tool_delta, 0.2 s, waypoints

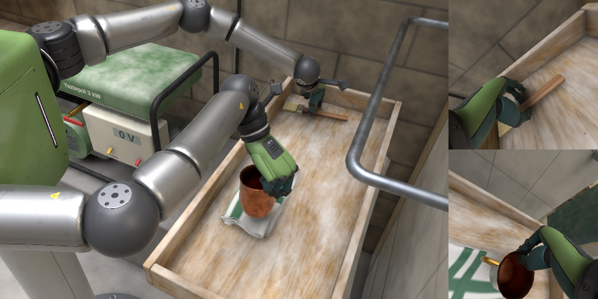R 108 590 535, -5 100 4, 75 6 -66, 0, tips 16 39 125, 23 50 125, 5 50 124, -10 43 56, -22 42 51. L 289 703 975, 2 100 2, -46 3 -89, 31, tips 16 -29 123, 24 -91 128, 6 -60 126, -10 -42 56, -22 -42 51. Camera 1627, 1 67 74, 100 -1 0

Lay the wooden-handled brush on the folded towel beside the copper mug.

R509501539500501500500t504522491i499495498m500492495r500499500l501499501 L500500500499500500486t497488496i500500500m499513494r500500500l501501500
